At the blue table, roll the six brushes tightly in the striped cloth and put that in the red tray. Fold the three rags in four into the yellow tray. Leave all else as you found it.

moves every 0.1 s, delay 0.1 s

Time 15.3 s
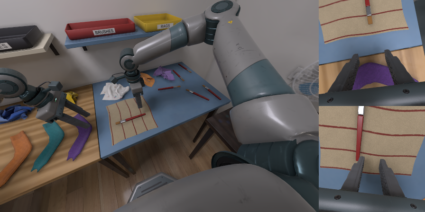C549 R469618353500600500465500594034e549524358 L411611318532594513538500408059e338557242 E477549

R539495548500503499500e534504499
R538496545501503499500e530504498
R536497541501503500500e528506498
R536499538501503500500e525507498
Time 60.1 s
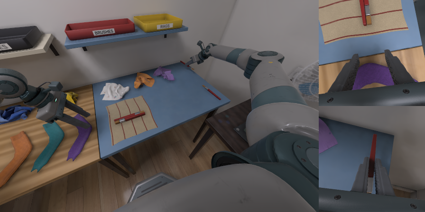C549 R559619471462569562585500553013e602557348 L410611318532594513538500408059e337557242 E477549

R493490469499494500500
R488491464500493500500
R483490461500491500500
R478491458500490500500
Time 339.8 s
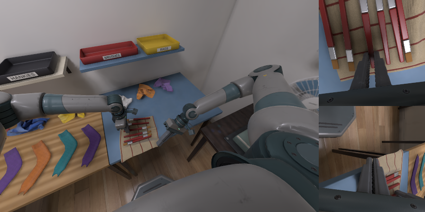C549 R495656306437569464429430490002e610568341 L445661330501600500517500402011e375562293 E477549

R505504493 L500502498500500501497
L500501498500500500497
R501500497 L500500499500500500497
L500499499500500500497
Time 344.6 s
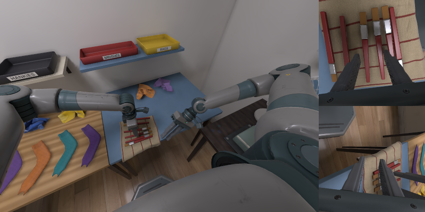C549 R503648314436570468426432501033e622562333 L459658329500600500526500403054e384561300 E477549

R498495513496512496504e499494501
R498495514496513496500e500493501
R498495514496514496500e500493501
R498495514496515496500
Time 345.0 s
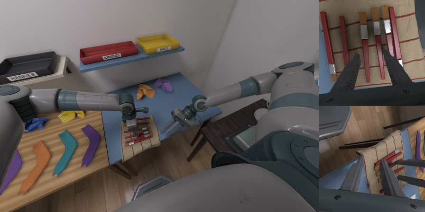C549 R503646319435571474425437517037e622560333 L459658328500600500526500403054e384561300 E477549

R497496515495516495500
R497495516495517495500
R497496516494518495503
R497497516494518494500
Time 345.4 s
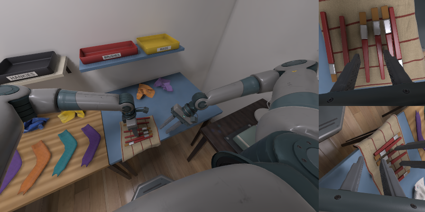C549 R502644325434573483426443536037e622558333 L459658328500600500526500403054e384561300 E477549

R497497516494519494500
R496497517494520494500
R496497516494520494500
R496497516494520494500
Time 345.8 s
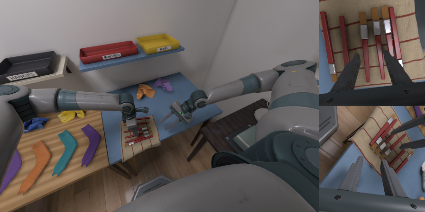C549 R501644331437577492434452557040e622559333 L459658328500600500526500403054e384561300 E477549

R496497516494520494500
R496497516493521494500
R497498516493521494500
R497498516493521494500
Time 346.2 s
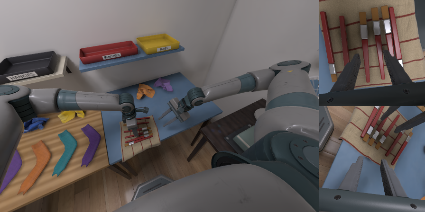C549 R500643337442581500447462576040e619560335 L459658328500600500526500403054e384561300 E477549

R497498516494521493503e483499513
R497498516494521493500e484499513
R497498515493521494500e481498513
R497498514493521494500
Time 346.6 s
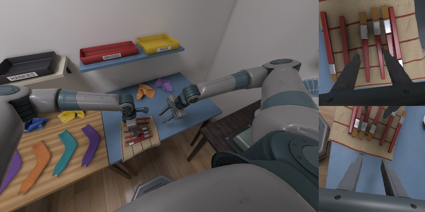C549 R499643343450586507466473590043e615561339 L459658328500600500526500403054e384561300 E477549

R497498514494521494500
R498498514494520494500
R497498513494519494500
R497498512494519494500
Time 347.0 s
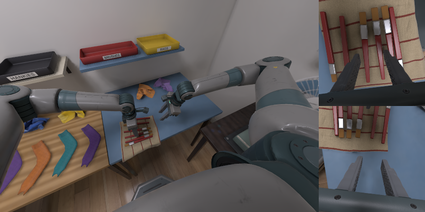C549 R499643349459590511489483598043e609560344 L459658328500600500526500403054e384561300 E477549

R497499512494519494500
R498499511494518494500
R498498511495517495500
R498498510495516495500
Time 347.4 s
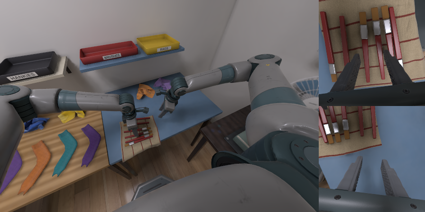C549 R498643354468594512512491599043e602560348 L459658328500600500526500403054e384561300 E477549

R498498510495516495500e481494510
R498498508495515495500
R498498508496514495500
R498498507496512496500
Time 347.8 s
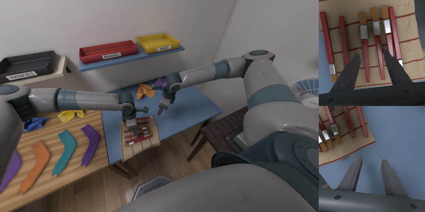C549 R497641357476596512531496595043e596557351 L459657328500600500526500403054e384561300 E477549

R499499507497511497500
R499499505497510497500
R499498505497509497500
R498498504497508497500
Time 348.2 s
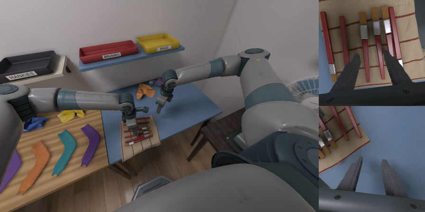C549 R497641360482598510543499590043e592556353 L459657328500600500526500403054e384561300 E477549

R499498504498507498500
hold
hold
hold
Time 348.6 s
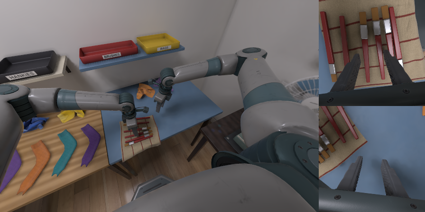C549 R497641362485598509550500587043e589556354 L459657328500600500526500403054e384561300 E477549

L500502499
L500505499
L499507499
L499508499
L499507499
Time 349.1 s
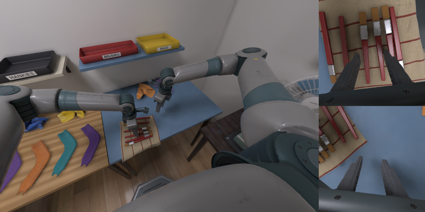C549 R497641362485598509550500587043e589556354 L459659328500600500526500403054e385562300 E477549

L500506499
L500503499
hold
hold
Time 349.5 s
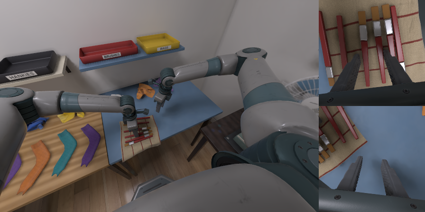C549 R497641362485598509550500587043e589556354 L459661328500600500526500403054e385564300 E477549

hold
hold
L499499499500500500496
L499499500
L499499500500500500496
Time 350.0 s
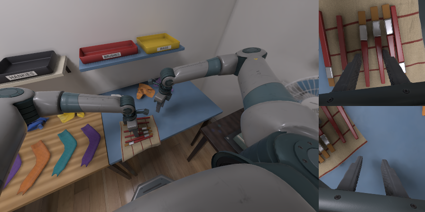C549 R497641362485598509550500587043e589556354 L459661328500600500526500403050e385564300 E477549

L500499501
L500499500500500500494
L499499500
hold
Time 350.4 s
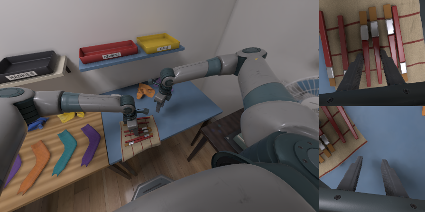C549 R497641362485598509550500587043e589556354 L459661329500600500526500403040e385564300 E477549

L499500500501500500494
hold
L500499499500500500494
L500499499
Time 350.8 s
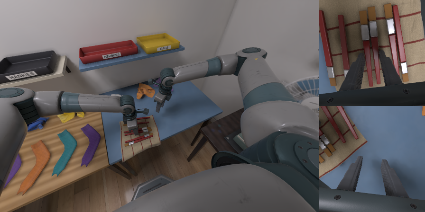C549 R497641362485598509550500587043e589556354 L459661329500600500526500403028e385564300 E477549

hold
hold
L500499499500500500494
hold
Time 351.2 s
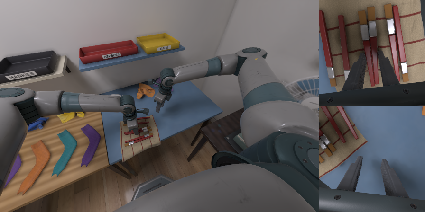C549 R497641362485598509550500587043e589556354 L459661329500600500526500403028e385564300 E477549

L499499499500500500494
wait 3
L500499498
hold
hold
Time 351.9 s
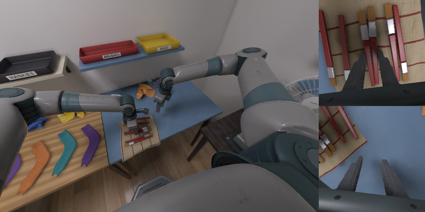C549 R497641362485598509550500587043e589556354 L459661329500600500526500403027e385564300 E477549

hold
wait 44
L501499500
L503499500
L504499500
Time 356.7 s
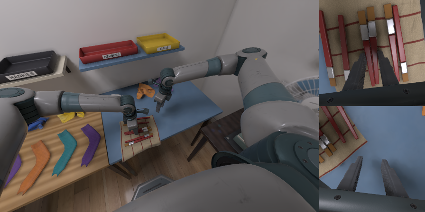C549 R497641362485598509550500587043e589556354 L459661329500600500526500403027e385564300 E477549

L504499500
hold
L501499499
hold
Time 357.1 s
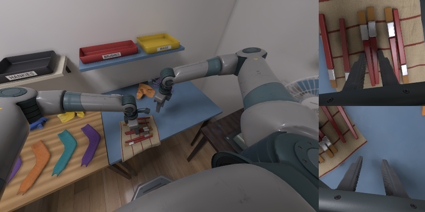C549 R497641362485598509550500587043e589556354 L460661330500600500526500403027e386564301 E477549

hold
L500499499
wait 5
L500499499501500500513
hold
hold
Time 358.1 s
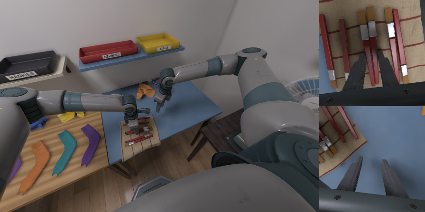C549 R497641362485598509550500587043e589556354 L460661330500600500526500403028e387564301 E477549

hold
L499497499
L500493499
L500490499
L500488498
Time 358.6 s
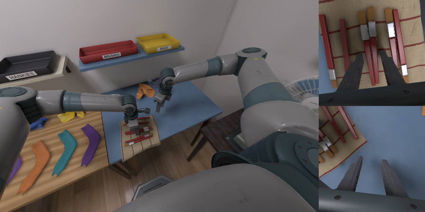C549 R497641362485598509550500587043e589556354 L460660330500600500526501403040e386563301 E477549

L501488496
L503492491500498500500e499493500
L505496483500497499500
L508498475500496500500
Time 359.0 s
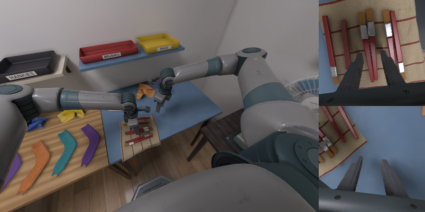C549 R497641362485598509550500587043e589556354 L461657329500600501526501404040e386561301 E477549

L509499470499496500503
L509499473500496500500
L507500479
L504502487500498500500
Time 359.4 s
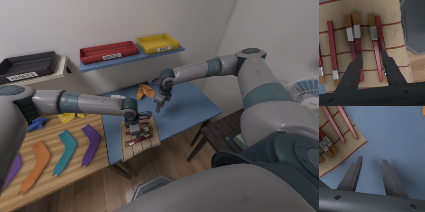C549 R497642362485598509550500587043e589556354 L464657320500600500531500405043e386562301 E477549

L501505493
R499499499 L500508496
L500510498
L500509498
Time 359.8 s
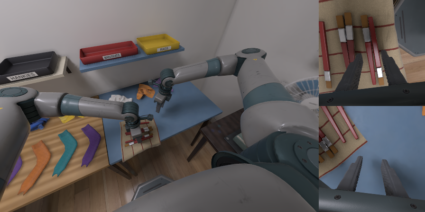C549 R497642362485598509550500587043e589556354 L465659317500600500533500406043e387564301 E477549

L500507498
hold
L500501499
hold
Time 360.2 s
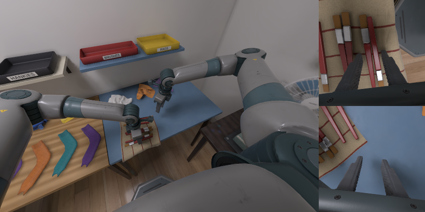C549 R497642362485598509550500587043e589556354 L465662316500600500533500406043e387567301 E477549

hold
hold
L499499499500500500494
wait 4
L500499499500500500494
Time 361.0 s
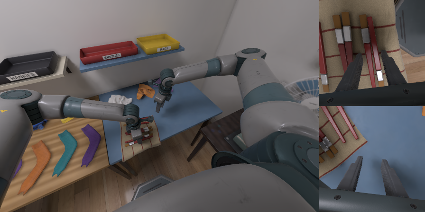C549 R497642362485598509550500587043e589556354 L465662316500600500533500406037e387567301 E477549

hold
L500499499500500500494
hold
L500499499500500500494
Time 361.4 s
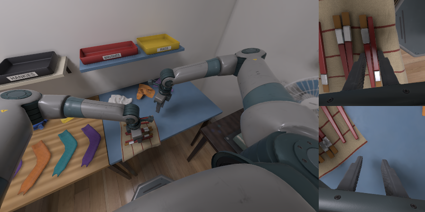C549 R497642362485598509550500587043e589556354 L465662316500600500533500406027e387567301 E477549

hold
L499499499500500500494
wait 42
L500495499
L500490500
L499487501501501500500
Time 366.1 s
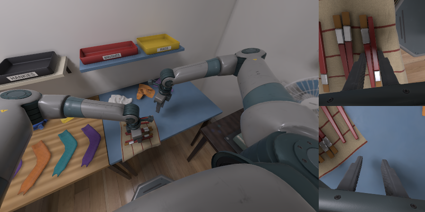C549 R497642362485598509550500587043e589556354 L465662316500600500533500406027e387566301 E477549

L499487503
L498491505500502499500
L498495509
L497498514500502500500
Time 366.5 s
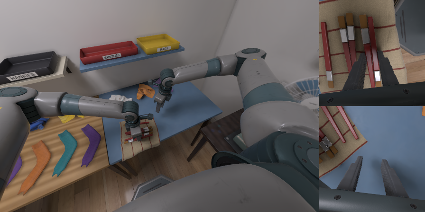C549 R497642362485598509550500587043e589556354 L465658318500600500532500405027e387563301 E477549

L496499519500502500500e505496503
L496499521500503500500
L496499521501503500500
L497499518501503500500
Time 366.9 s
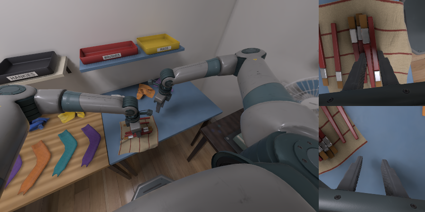C549 R497642362485598509550500587043e589556354 L464657324500600499529499404027e387562301 E477549

L498499514
L498499508
L499499503
hold
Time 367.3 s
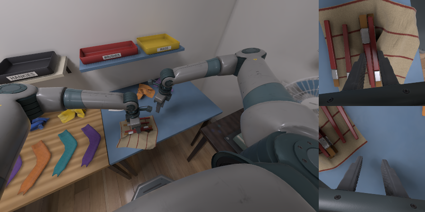C549 R497642362485598509550500587043e589556354 L463657330500600500526500404027e388561302 E477549

hold
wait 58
R500500492500496500497 L500499497
R500502485500492501492 L500499494
R501504477501488502500 L501499491500499500500
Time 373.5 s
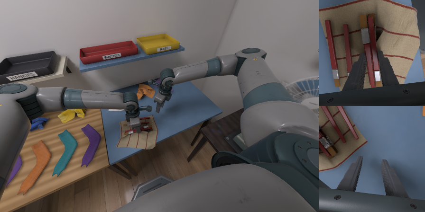C549 R497642361485598509549500587040e589556354 L463657330500600500526500404027e388561302 E477549

R501505473501486503493 L501499489500498500500
R501505470501484503500 L501499488
R501506469501482503493 L501499487500498500500
R500507467501481503500 L502500486500498500500
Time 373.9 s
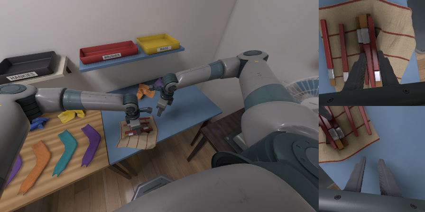C549 R497644353480598507534500594028e592558352 L464657327500600500528500404027e387562302 E477549

R500507466500481503494 L502500486500498500500
R500507468500482502500 L502500487500498500500
R500507470500482502495 L501499488
R499507474500483502500e499503500 L501499489500499500500
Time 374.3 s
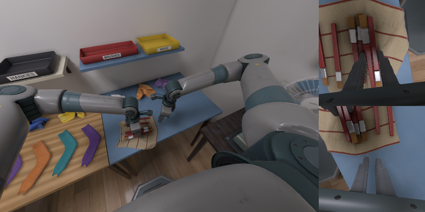C549 R497647341476597502511500599015e594561351 L464657323500600500530500405027e387562301 E477549

R498506477500485501500 L501499490500499500500
R497506481500486501500 L501500491
R496507483500487500497 L501501492500499500500
R496507486500488500500 L500502493
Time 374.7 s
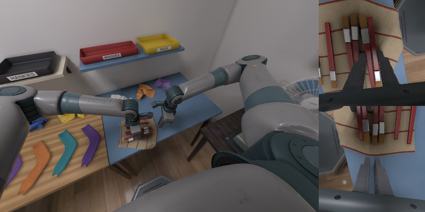C549 R497650333474597498491500600010e594562352 L465658319500600500532500405027e387563301 E477549

R496507487500489500495 L500502494
R496507488500489500500 L500502494
R496507489500490500500 L501502494
R496505491500492500500 L501502495
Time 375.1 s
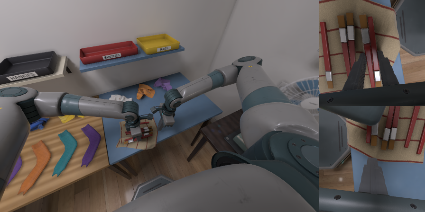C549 R496653328475597494476500597000e591564352 L465659317500600500532500405027e387564301 E477549

R497504492500494500500 L501502496
R498502495500496500500 L500501497
hold
hold
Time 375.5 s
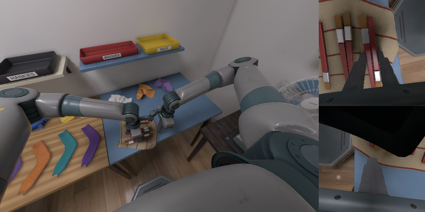C549 R495654326475597492468500595000e589565353 L465660316500600500532500405027e387565301 E477549

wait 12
R498501500501501496500
R496504502503503492500
R494506504504504489500
R493507505504505488500
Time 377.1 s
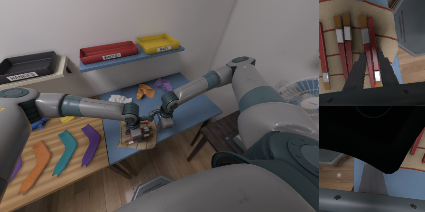C549 R494655326479598493469500595000e585565355 L465660316500600500532500405027e387565301 E477549

R494508505504504489500
R495508504503503491500
R497508502502502494500
R498508500501501496500
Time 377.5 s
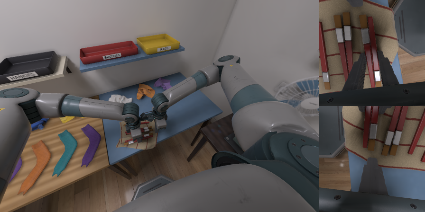C549 R492658328492600498473500596000e572566358 L465660316500600500532500405027e387565301 E477549

R498508500501500498500
R498508500
R499507500
R499505499500500499500e496501501
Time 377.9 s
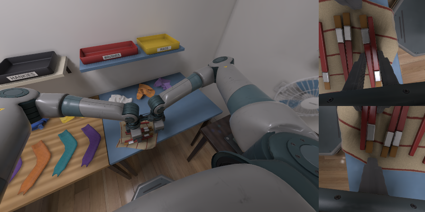C549 R492662329496600499474500597000e568567359 L465660316500600500532500405027e387565301 E477549

Re495499501
R499502499
hold
hold
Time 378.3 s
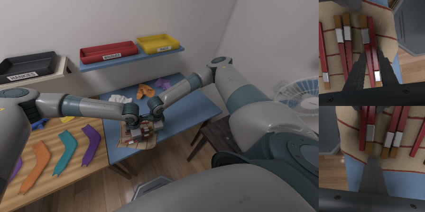C549 R491663329497600499474500597000e567567359 L465660316500600500532500405027e387565301 E477549

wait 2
L498499499
L496498498
L494497497e493495497
L492497496e492496496
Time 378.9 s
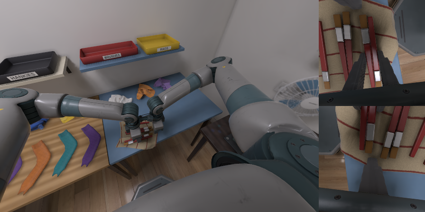C549 R491663329497600499474500597000e567567359 L465659316500600500532500405027e386565301 E477549

L491497496e492495496
L491498496
L492497497
L492497497
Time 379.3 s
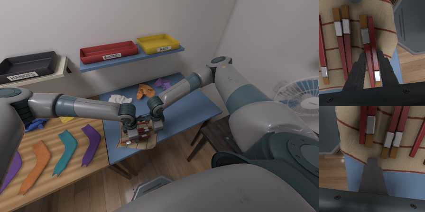C549 R491663329497600499474500597000e567567359 L462659315500600500532500405027e384563300 E477549

L493497497
L494498497
hold
hold
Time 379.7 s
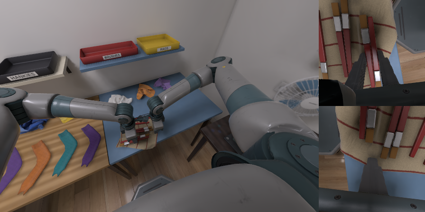C549 R491663329497600499474500597000e567567359 L459658314500600500532500405027e382562298 E477549

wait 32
L499498499
L497496500
L496495501
L495494501
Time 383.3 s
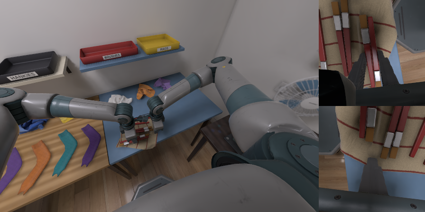C549 R491663329497600499474500597000e567567359 L459658314500600500532500405027e381562298 E477549

L495494501500501500500
L495493501
L496494501
L496495501
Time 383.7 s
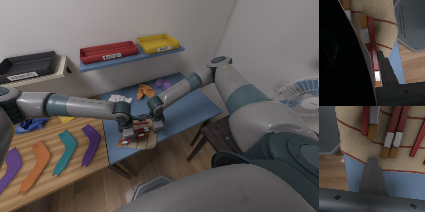C549 R491663329497600499474500597000e567567359 L457656315500600500532500405027e380560297 E477549

hold
hold
hold
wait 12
L501499504500501500500
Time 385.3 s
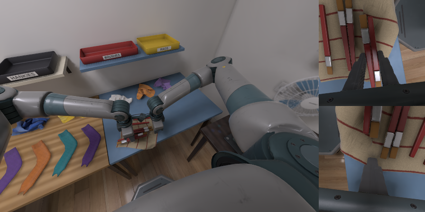C549 R491663329497600499474500597000e567567359 L456655315500600500531500405027e379559297 E477549

L502499508
L503499514500502500500
L503499516500502500500
L503498517500502500500
